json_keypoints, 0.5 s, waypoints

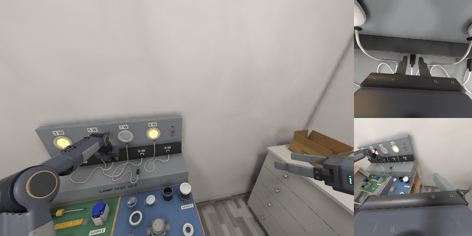R 266 -384 331, 82 37 -43, 32 -93 -20, 110. L 687 272 46, 41 1 -91, 1 -100 0, 30. Base. Camera 62 -16 594, 89 -16 -43, -17 -98 0
{"right": {"points": [166.8, -428.6, 381.8, 245.1, -323.6, 343.7, 286.1, -444.2, 317.4]}, "left": {"points": [637.9, 270.9, 156.1, 687.0, 246.9, 46.4, 686.4, 296.6, 46.5]}, "base": [0.0, 0.0, 0.000]}

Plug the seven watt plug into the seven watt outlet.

{"right": {"points": [166.1, -428.6, 381.8, 244.5, -323.5, 343.8, 285.5, -444.1, 317.6]}, "left": {"points": [582.5, 238.5, 188.1, 632.7, 214.1, 79.0, 632.2, 263.9, 79.1]}, "base": [0.2, 0.0, 0.000]}
